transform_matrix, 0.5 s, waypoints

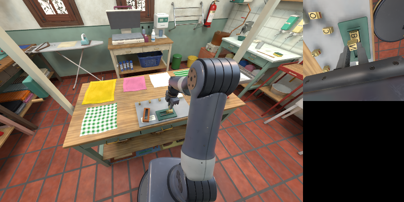R 510 40 108, 1 0 -100, -92 -38 -1, 19. Base. Camera 20 157 699, 67 3 -74, 5 -100 0
matrix: 0.383 -0.924 0.012 0.510 -0.924 -0.383 0.002 0.040 0.003 -0.012 -1.000 0.108; gripper: 0.019
base: 0.000 0.000 0.000

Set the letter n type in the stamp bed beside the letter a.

matrix: 0.298 -0.955 0.012 0.491 -0.955 -0.298 0.009 0.078 -0.005 -0.014 -1.000 0.086; gripper: 0.012
